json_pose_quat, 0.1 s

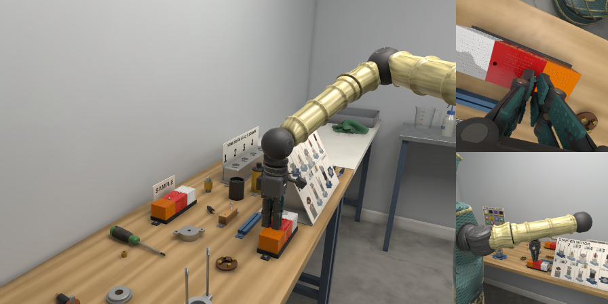R 601 -229 935, 0 0 -100, -9 100 0, 8. Camera 284 647 1435, 45 -84 -31, -88 -48 3
{"arm": {"position": [0.601, -0.229, 0.935], "rotation": [0.000, -0.047, 0.999, 0.002], "gripper": 0.008}}

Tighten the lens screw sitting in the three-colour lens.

{"arm": {"position": [0.599, -0.236, 0.934], "rotation": [0.000, 0.183, 0.983, 0.002], "gripper": 0.007}}
